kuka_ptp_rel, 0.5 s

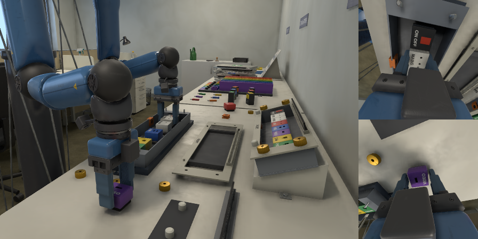R joints 25 2 101 0 -103 -18, 412 -371 828, 0 0 -100, -12 -99 0, 56. L joints -20 -9 116 0 -107 110, 356 115 844, 0 0 -100, 100 -1 0, 44. Torso joints 713. Base. Camera 664 -804 1118, -27 92 -27, 96 28 2

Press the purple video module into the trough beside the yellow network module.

R: PTP_REL {A1 -0.36, A2 0.61, A3 -1.00, A4 -0.35, A5 0.05, A6 0.29}
R: GRIP(34.0)
L: PTP_REL {A1 0.33, A2 0.06, A3 -4.23, A4 0.10, A5 3.97, A6 -0.29}
L: GRIP(33.8)
SET_torso({t1 -0.9})
